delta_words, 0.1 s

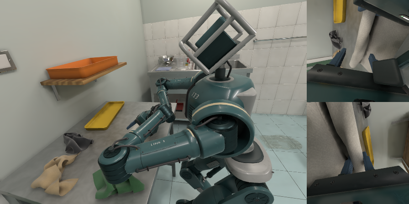R -147 472 721, -90 34 26, -32 -94 10, 28. L -143 441 597, -76 62 21, 60 78 -17, 70. Base. Camera 1330, -4 42 91, 99 10 0

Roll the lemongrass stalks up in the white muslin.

R right 0 tipaway 0 close 3 L left 3 up 5 away 1 tipnear 2 tipright 9 B500500500
